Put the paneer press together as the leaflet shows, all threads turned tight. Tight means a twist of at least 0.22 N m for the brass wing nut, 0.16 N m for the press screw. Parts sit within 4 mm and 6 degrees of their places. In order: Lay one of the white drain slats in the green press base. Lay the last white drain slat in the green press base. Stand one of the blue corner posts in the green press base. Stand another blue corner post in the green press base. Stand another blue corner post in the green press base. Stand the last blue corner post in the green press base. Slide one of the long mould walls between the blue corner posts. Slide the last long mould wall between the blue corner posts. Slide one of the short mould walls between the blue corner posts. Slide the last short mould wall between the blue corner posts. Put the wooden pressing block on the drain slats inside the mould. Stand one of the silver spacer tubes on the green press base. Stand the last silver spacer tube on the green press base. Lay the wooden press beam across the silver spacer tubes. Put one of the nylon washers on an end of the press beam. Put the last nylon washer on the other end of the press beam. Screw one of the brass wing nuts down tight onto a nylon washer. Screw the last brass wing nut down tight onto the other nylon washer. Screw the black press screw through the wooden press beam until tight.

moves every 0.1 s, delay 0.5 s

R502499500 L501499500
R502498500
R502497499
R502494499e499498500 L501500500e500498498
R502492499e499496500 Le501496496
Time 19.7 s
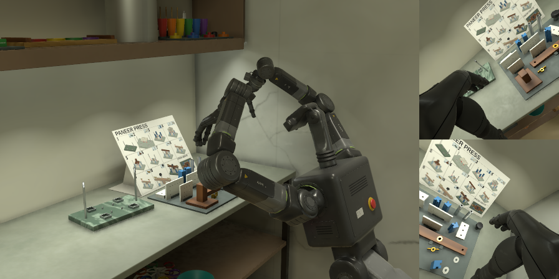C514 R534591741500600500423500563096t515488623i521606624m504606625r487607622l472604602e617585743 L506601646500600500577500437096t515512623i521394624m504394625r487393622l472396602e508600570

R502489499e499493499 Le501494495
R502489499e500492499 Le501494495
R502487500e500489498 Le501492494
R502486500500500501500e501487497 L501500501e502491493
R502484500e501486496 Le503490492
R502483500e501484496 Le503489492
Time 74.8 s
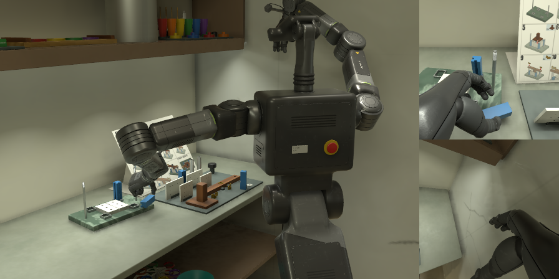C514 R576526765500600500481500598096t515488623i521606624m504606625r487607622l472604602e633521700 L439654675519581556595500469040t515481624i524426625m506426625r490460566l478461559e450579572

L501503500
L501510500500499500500
L501514501
L502515501
L501514500e496502509
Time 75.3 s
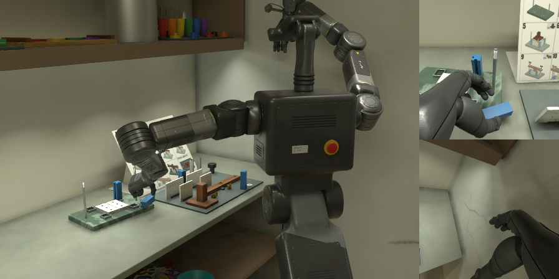C514 R577526765500600500481500598096t515488623i521606624m504606625r487607622l472604602e633521700 L439655675519581556595500469040t515481624i524426625m506426625r490460566l478461559e449579572

L501511500e494497513
L501506500e494493511
L501502500
L501500500
hold
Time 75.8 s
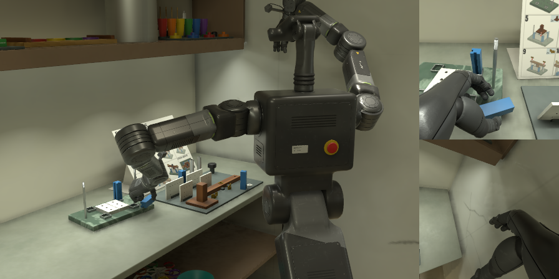C514 R577526765500600500481500598096t515488623i521606624m504606625r487607622l472604602e633521700 L439660675518581556595500469040t515481624i524426625m506426625r490460566l478461559e448581574

hold
L501501500t500496500i500503500m500504500
Lt500491500i500508500m500509500
Lt500489500i500511500m499512500
Lt500489500i500511500m499512500
Lt500495500i500506500m499506500
Lt501494498i499502499m499503498r500500499l501500499
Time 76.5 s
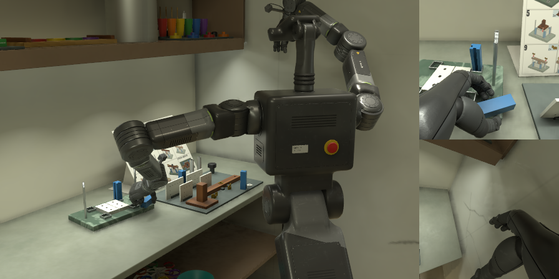C514 R577526765500600500481500598096t515488623i521606624m504606625r487607622l472604602e633521700 L439663675518581556595500469039t515481624i524426625m507426625r490460566l478461559e446580578

Lt502485495i499505498m499506497r500500497l501500497
L502496500t502480493i499508497m499509496
L502485500t502482494i499509497r500500497l501500497
L501469500t501484495i499510497m500510497r500500497
L500454499499501501500t501487497i499508498m500508498l501499498
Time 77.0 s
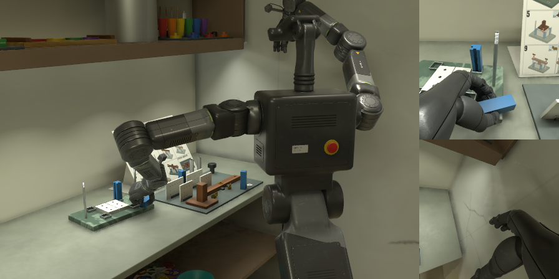C514 R577526765500600500481500598096t515488623i521606624m504606625r487607622l472604602e633521700 L439663676518581556595500470021t515471625i524436626m507435626r490460566l478461559e446580578

Re499500500 L497443500497504502500t501487496r500499497l500500498e509476479
L494435502495507502500t501484495i499508498m499508497l500500498e510471482
L487434506493511504500t502480493i498510497m499510496r500499497l500500498e506466492
L476438513490515506500l500499498e500465504
L467445520488518508500r500499498e494470516
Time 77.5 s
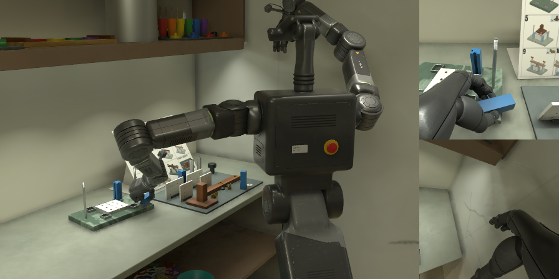C514 R576526765500600500481500598096t515488623i521606624m504606625r487607622l472604602e633521700 L439658676518581556595500469019t515469624i524436625m506435625r490460562l479461556e447578575

L460454525486522510500l500499499e489477527
L456465526485526512500
L457476523486528514500r500499499l500499499
L462484518487529517500
L468491510488529519500
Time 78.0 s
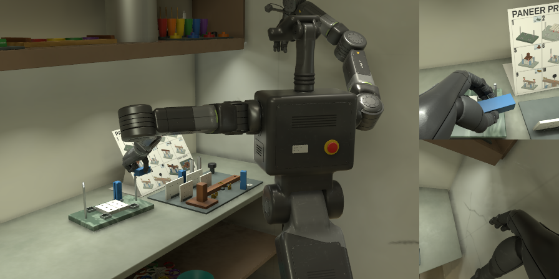C514 R577526765500600500481500598096t515488623i521606624m504606625r487607622l472604602e633521700 L434629676521587544590500457019t515469624i523436625m506436625r490459558l479460552e451563570

L473498504489529521500
L477504497492529522500
L482508491494529522500
L487512484496529523500
L492516478498528523500
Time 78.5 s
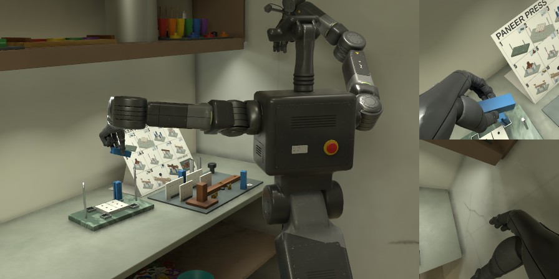C514 R576526765500600500481500598096t515488623i521606624m504606625r487607622l472604602e632521700 L412615685514598513565501424018t515469624i523436625m506436625r490458556l478459551e443560584

L497520471500528524500
L501522466502528523500
L505523463503527521500t500486496i499508498m500508497r499499500e515503463
L507524462505525519500t500487496m500507497e517520459
L509525463506523517500
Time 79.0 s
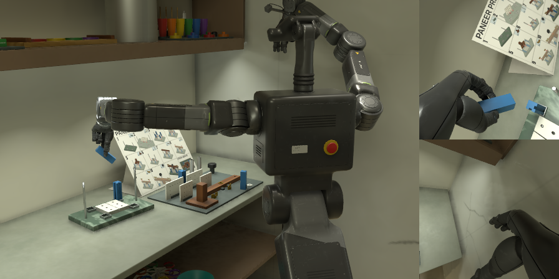C514 R577526765500600500481500598096t515488623i521606624m504606625r487607622l472604602e633521700 L400617682482598498521502402018t515469624i523436625m506436625r490458556l478458551e442562588

L510527462507522516500
L511528461507521515500i500507498
L512532462508521513500t501485495
L512535463508521513500e541570474
L511535469508518511500t501485496e536560486
